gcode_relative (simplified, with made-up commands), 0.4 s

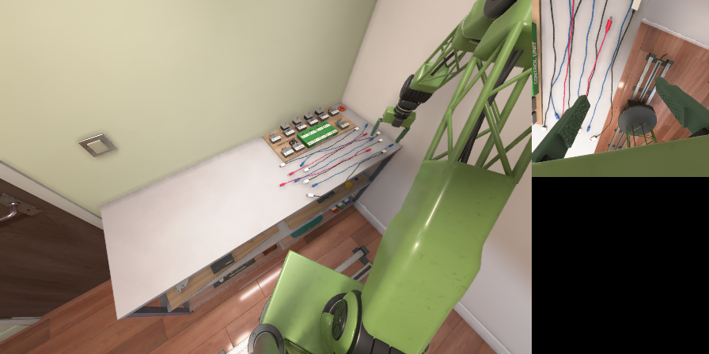R 872 -5 224, 0 0 -100, 0 -100 0, 104. Base. Head 25 55. Camera 5 225 881, 52 24 -82, 42 -91 0

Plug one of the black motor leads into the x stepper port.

M100 (base) 21.3 -13.6 12.2
